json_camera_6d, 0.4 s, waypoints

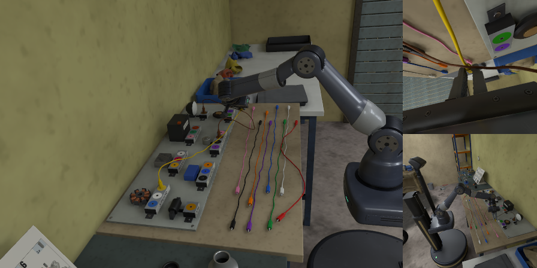R 185 -124 1510, 38 22 90, -91 -11 41, 12. Base. Camera 684, -11 -88 -46
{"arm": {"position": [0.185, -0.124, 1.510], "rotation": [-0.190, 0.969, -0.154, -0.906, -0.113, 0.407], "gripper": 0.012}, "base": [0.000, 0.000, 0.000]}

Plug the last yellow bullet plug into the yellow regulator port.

{"arm": {"position": [0.183, -0.150, 1.501], "rotation": [-0.190, 0.970, -0.152, -0.906, -0.114, 0.407], "gripper": 0.000}, "base": [0.000, 0.000, 0.000]}
